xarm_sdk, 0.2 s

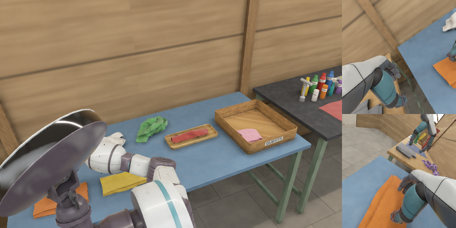R 738 124 858, 0 0 -100, 3 100 0, 70, tips 21 12 154, 30 103 155, 6 103 154. L 718 431 971, 1 0 -100, -100 0 -1, 59, tips 21 -18 153, 30 -98 155, 6 -98 155. Base. Camera -343 -73 1898, 78 -30 -55, -38 -92 -4
right.set_servo_cartesian([738.4, 124.1, 857.7, -179.8, -0.3, 178.1])
right.set_gripper_position(501)
right.move_thumb(21.3, 12.5, 153.6)
right.move_index(29.7, 102.9, 154.9)
right.move_middle(5.7, 103.1, 154.4)
left.set_servo_cartesian([718.2, 430.9, 971.2, -179.6, -0.1, -89.8])
left.set_gripper_position(424)
left.move_thumb(21.3, -18.3, 153.3)
left.move_index(29.8, -97.8, 154.6)
left.move_middle(5.9, -98.2, 154.8)
base.move(0.0, 0.0, 0.0)

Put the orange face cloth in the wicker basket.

right.set_servo_cartesian([737.9, 124.0, 851.3, -179.9, -0.1, 178.3])
right.set_gripper_position(504)
right.move_thumb(21.4, 12.2, 153.6)
right.move_index(29.7, 103.1, 154.9)
right.move_middle(5.8, 103.3, 154.4)
left.set_servo_cartesian([717.8, 432.1, 971.2, -179.7, -0.1, -89.8])
left.set_gripper_position(427)
left.move_thumb(21.4, -18.0, 153.3)
left.move_index(29.8, -98.1, 154.6)
left.move_middle(5.9, -97.9, 154.8)
base.move(0.0, -0.1, 0.0)
